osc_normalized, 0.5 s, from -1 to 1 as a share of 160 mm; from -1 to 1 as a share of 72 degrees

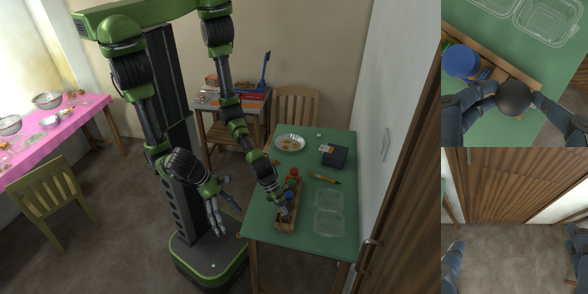R 525 -300 389, 69 -13 -72, 27 -87 41, 126, tips 0 -75 146, 12 74 147, -12 74 147. L 535 34 111, 21 32 -92, 75 -66 -6, 41, tips 0 29 146, 12 -28 146, -12 -29 146. Base. Camera 919 -687 1091, -57 56 -61, 76 64 -11

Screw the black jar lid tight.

[0.000, 0.000, 0.000, 0.000, 0.000, 0.000, -1.00, 0.000, 0.000, 0.000, 0.000, 0.000, 0.000, 0.000, 0.000, 0.000, -0.014, 0.007, -0.004, 0.004, 0.006, -0.367, 0.64, 0.000, -0.062, -0.017, 0.000, 0.049, -0.013, 0.000, 0.044, -0.011, 0.000, 0.000, 0.000]
